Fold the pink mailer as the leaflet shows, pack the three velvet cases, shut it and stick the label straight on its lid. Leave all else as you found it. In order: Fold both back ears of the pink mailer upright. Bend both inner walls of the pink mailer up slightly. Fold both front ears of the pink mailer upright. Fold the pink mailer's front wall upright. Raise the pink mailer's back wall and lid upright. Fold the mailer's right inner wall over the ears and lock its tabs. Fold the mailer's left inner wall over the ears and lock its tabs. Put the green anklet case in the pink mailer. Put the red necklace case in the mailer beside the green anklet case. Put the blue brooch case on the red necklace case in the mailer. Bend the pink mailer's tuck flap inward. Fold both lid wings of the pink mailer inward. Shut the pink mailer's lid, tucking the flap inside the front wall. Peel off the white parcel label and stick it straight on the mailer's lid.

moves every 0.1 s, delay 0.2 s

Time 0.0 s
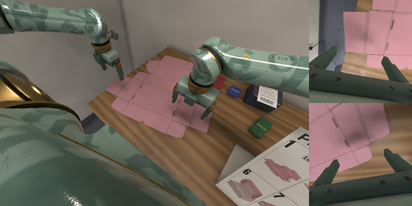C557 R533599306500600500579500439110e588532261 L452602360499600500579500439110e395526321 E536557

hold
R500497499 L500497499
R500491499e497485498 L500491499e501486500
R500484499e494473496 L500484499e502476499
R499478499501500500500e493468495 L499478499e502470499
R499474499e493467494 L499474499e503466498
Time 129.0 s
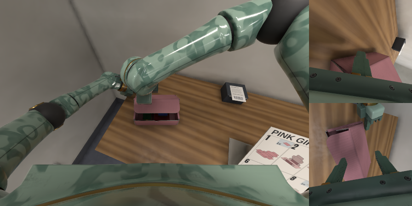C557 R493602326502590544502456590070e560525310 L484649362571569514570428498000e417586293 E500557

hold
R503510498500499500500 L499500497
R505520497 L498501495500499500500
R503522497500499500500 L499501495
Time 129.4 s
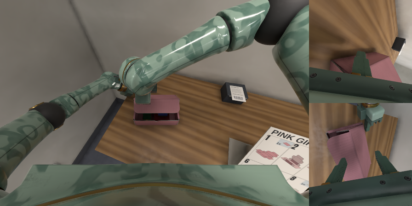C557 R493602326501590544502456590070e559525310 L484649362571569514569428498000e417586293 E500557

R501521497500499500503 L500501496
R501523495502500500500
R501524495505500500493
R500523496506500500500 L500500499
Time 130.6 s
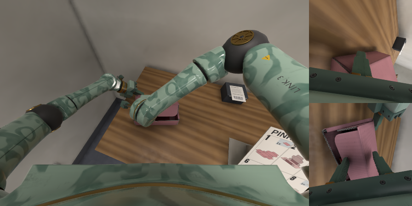C557 R494628325501582557501443582058e553544310 L484650360571569514570428499000e414587291 E500557

R500508505501500500503
R500511501
R500512498501500500492
R501512496
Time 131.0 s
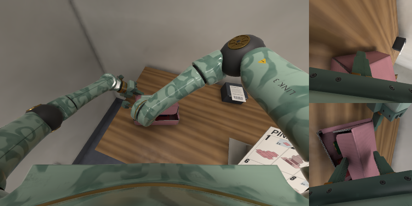C557 R494631327500581559501441581062e553547310 L484650360571569514570428499000e415587291 E500557

R501511496
R500508497
hold
hold
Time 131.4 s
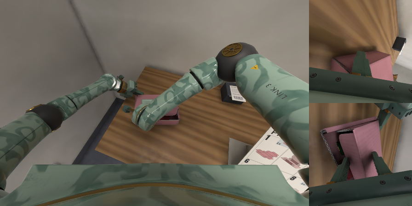C557 R494636325500581559501441581055e552550310 L484650360571569514570428499000e415587292 E500557

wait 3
R501503495486500499497
R502505489472499499500
R501503490469499500500
R500501493473500500516
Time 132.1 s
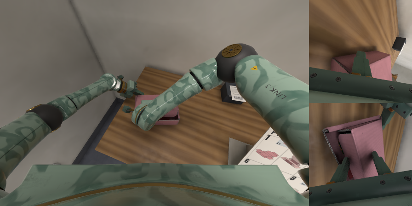C557 R494637324501585553500447585054e553550310 L484650360571569514570428499000e415587291 E500557

R499503491482500500500
R500507489490500500509
R500509490
R500510494
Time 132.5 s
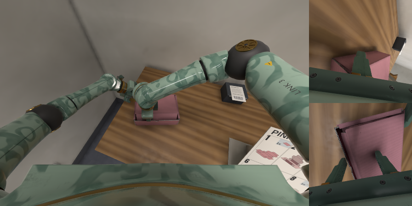C557 R494638321501598518500482598071e558549310 L484650360571569514570428499000e414587291 E500557

R500510496
R500510497
R500508498
R500506499500500500505
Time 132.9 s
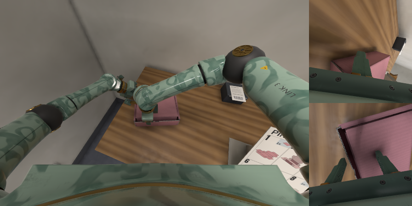C557 R494642318500599514500486599072e558552309 L484650360571569514570428499000e414587291 E500557

R500504499
R500502500500500500497
R500499500502500500500
R500496500505500501500
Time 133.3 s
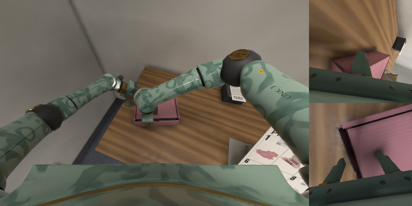C557 R494644318500599515500485599078e557554309 L484650360571569514570428499000e414587291 E500557

R500496505508500501500
R500497509510500500500 L500499499
R500498511 L500499496
R500499511502500500500 L499499493
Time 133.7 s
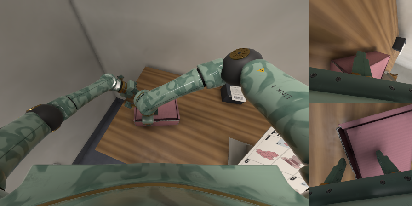C557 R494644319500598522500478598075e557554309 L484650360571569514570428499000e414587291 E500557

R500500510 L499500493
R500499508 L501500495
R500497498 L500498503
R500494492 L499497510
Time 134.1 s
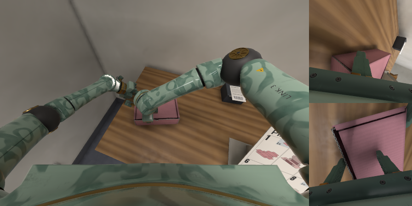C557 R494643323500596527500473596076e557553309 L483649358571569515570428499000e412587290 E500557

R500496492 L499497508
L500498502
R500500498
hold
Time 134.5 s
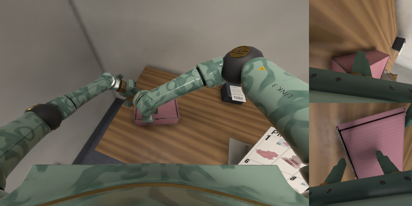C557 R494642321500596528500472596075e557552309 L483649361571569514569428499000e414586292 E500557

R501497500 L500499500
R506485504 L499496500
R512473509 L498492500
R523464513 L497488499
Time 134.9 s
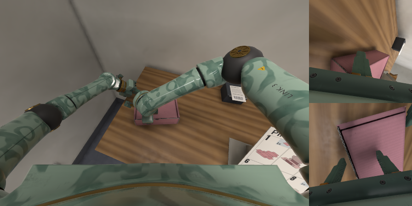C557 R494642321500596528500472596075e557552309 L483648361571569514570428499000e414586292 E500557

R535461515 L496485499e489490501
R546468515501501500500 L496484499
R554478513502501499467 L496484499501501501500
R558484512503502499500 L495485499503508504500
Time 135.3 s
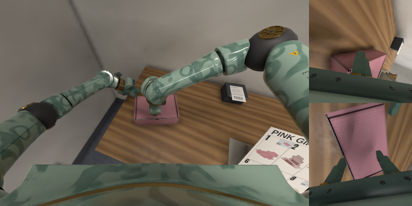C557 R507626327500596528500472596075e575538310 L482643361571569515570428499000e409583292 E500557

R559485512505503499500 L495484499505516508500
R559486512507504499500 L496484498507522511500
R559487511507504499500 L495485497509527514500
R560489510507504499500e545494470 L495486495509529515500
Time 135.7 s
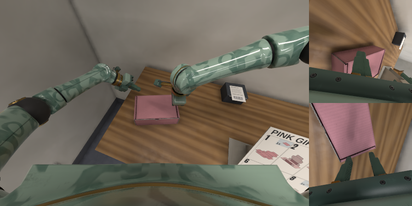C557 R529619331501594533503467594042e592534304 L480637361568573509573433487000e408579294 E500557

R560490510507504499500 L495487493509529515500
R559495508507504499500 L494489490510528515500
R560499507507504498500e543516456 L494490488510528515500
R561500506507504498500e537518454 L494492487509529515500
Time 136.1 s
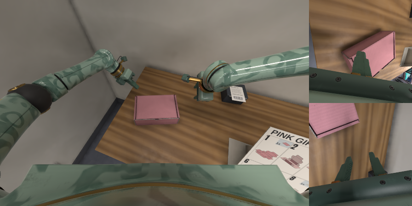C557 R555614336504590543508457590042e614531290 L477631359552585495571453448000e412572300 E500557

R561501506507504499500e530511455 L495493486509529515500
R560502506508504499500e524507457 L495495485509528515500
R560502503508504499500 L494497485509528514500
R560501496507504499500 L495497486508526513500
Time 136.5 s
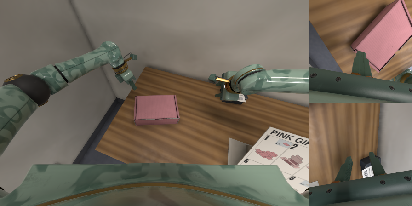C557 R582614339508585552512448584042e630537270 L474627354528595491549477416000e413566303 E500557

R558503489507504499500 L496498487507523512500
R554511484506503499500 L498498489506518509500
R546521484504502500500 L498499492504512507500
R530532496 L498499497502506504500
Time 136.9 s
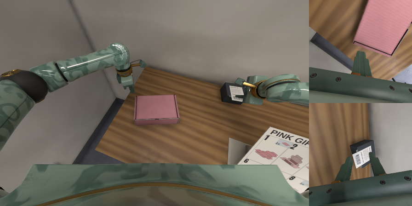C557 R609616337513579560516438577042e637541249 L472626348506600497514496401000e413564304 E500557

R515538509
R506534513e494511526
R502524510e495511518 L500500500
R499512504
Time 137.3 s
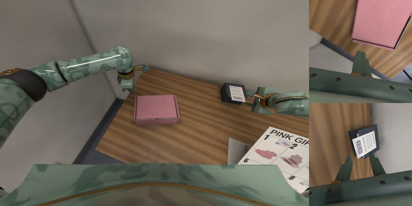C557 R623629335514576563517436574042e637543247 L472626346500600501503501400000e413563305 E500557

hold
hold
hold
hold
